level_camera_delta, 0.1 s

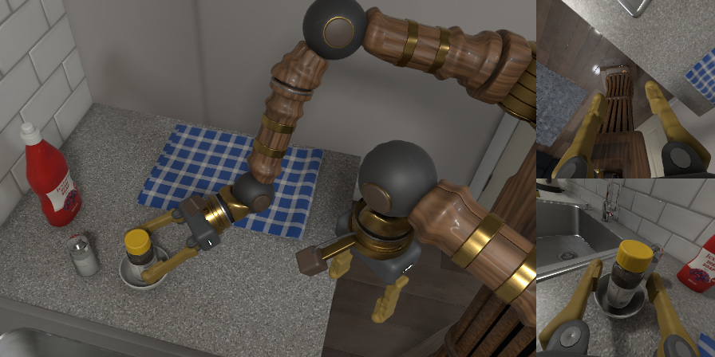R -190 726 461, -86 24 -45, -47 0 88, 70. L 128 573 319, 0 100 1, -62 -1 78, 60. Camera 789, 2 76 66, 100 -2 0

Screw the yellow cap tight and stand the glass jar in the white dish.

R530488516500500500500 L500500500500500500500
